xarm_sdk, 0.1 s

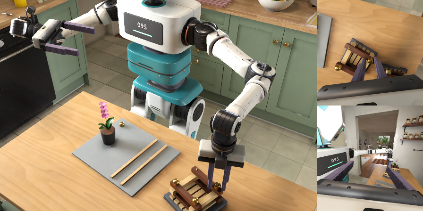R 412 -54 383, -37 93 -7, 93 35 -13, 128. L 471 557 95, 0 0 -100, -42 91 0, 31. Base. Camera 1130 837 952, -62 -48 -61, -61 80 -1
right.set_servo_cartesian([412.0, -53.9, 382.5, -117.9, -81.3, 49.1])
right.set_gripper_position(850)
left.set_servo_cartesian([470.9, 557.4, 95.1, -180.0, -0.3, -155.0])
left.set_gripper_position(207)
base.move(0.0, 0.0, 0.0)

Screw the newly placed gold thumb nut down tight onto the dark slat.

right.set_servo_cartesian([411.8, -53.7, 382.5, -117.8, -81.3, 49.1])
left.set_servo_cartesian([471.0, 557.7, 95.0, -180.0, -0.1, -148.7])
base.move(0.0, 0.1, 0.0)
